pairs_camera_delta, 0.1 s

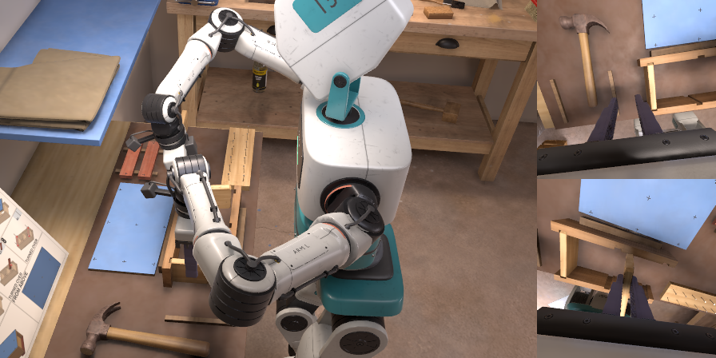R -181 33 1429, 20 71 68, -12 -67 73, 14. L -161 181 1253, -6 75 66, 5 -66 75, 36. Base. Camera 1974, 6 -75 -66

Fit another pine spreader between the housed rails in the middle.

R: position x=+2 y=+20 z=-16 rotation rx=-0.4 ry=+5.2 rz=+4.6 grip=-13 | L: position x=+0 y=+0 z=+0 rotation rx=+0.1 ry=-0.1 rz=+0.1 | base forward=+0 left=+0 turn_left=+0.0
